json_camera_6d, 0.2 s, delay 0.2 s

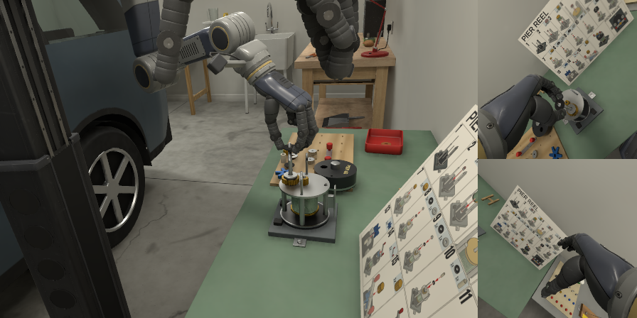R 5 -68 245, 8 90 42, 99 -4 -11, 96, tips 15 -12 123, 21 106 124, 4 106 125, -13 107 122, -28 104 102. L 97 -28 675, 10 91 41, -85 -13 51, 21, tips 15 -28 125, 24 -64 125, 7 -66 125, -10 -41 62, -22 -40 56. Base. Camera 1288, -8 -91 -42
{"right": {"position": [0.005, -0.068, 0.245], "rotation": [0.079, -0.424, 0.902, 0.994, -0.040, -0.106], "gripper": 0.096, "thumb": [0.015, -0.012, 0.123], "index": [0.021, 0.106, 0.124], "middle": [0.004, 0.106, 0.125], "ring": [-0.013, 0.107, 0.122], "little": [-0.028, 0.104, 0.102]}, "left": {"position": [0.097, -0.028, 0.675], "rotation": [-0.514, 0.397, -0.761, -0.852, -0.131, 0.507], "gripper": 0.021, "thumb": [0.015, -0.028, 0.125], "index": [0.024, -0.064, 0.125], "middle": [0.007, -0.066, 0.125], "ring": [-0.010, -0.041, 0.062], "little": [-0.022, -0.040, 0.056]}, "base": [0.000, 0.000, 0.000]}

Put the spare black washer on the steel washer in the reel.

{"right": {"position": [0.005, -0.068, 0.245], "rotation": [0.080, -0.423, 0.902, 0.994, -0.040, -0.106], "gripper": 0.096, "thumb": [0.015, -0.012, 0.123], "index": [0.021, 0.106, 0.124], "middle": [0.004, 0.106, 0.125], "ring": [-0.013, 0.107, 0.122], "little": [-0.028, 0.104, 0.102]}, "left": {"position": [0.100, 0.000, 0.688], "rotation": [-0.513, 0.397, -0.761, -0.852, -0.130, 0.507], "gripper": 0.006, "thumb": [0.015, -0.031, 0.124], "index": [0.024, -0.064, 0.125], "middle": [0.007, -0.064, 0.125], "ring": [-0.010, -0.041, 0.062], "little": [-0.021, -0.040, 0.056]}, "base": [0.000, 0.000, 0.000]}
